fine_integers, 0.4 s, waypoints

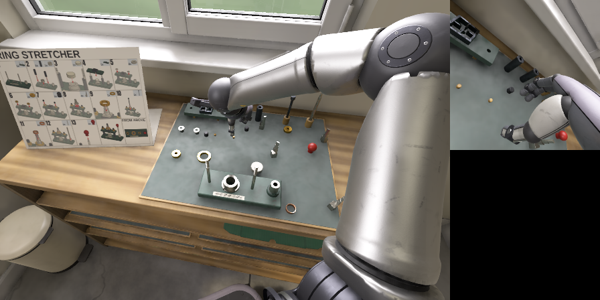R 532 -219 901, -1 0 -100, 62 -78 -1, 52, tips 13 7 104, 20 71 105, 5 72 105, -9 34 55. Base. Head -20 51. Camera 122 -28 1348, 59 -21 -78, -34 -94 0
53234,-21865,90078,-29587,-10369,79,5230,1251,663,10430,1995,7150,10518,519,7157,10515,-863,3374,5541,0,0,0,-3510,8947

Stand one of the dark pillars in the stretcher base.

64239,-27770,90895,-29531,-10676,-12,5210,1262,626,10428,1993,7169,10518,516,7175,10518,-864,3374,5551,-13,-1,2,-3502,8946
